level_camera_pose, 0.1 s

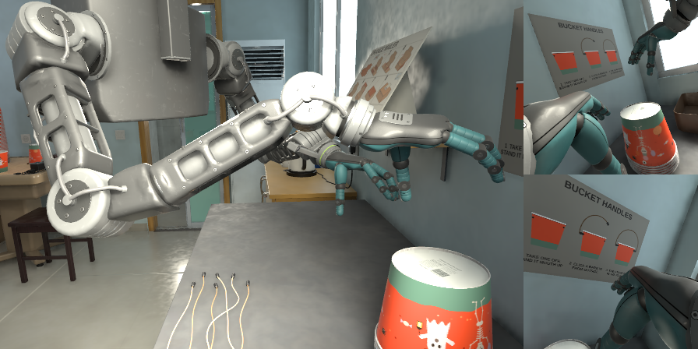R 255 120 479, 55 83 9, 75 -45 -48, 96, tips 15 -12 123, 21 106 124, 4 106 125, -13 107 122. L 210 223 714, 13 83 -54, -73 44 51, 96, tips 15 12 123, 21 -106 124, 4 -106 125, -13 -107 122. Base. Camera 453, -1 21 98, 100 2 0
R564530370555583509575455452096t500500500i500500500m500500500r500500500 L552556429513583446427544551096t500500500i500500500m500500500r500500500 B500500500

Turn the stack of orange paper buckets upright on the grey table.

R564535370 L552560429
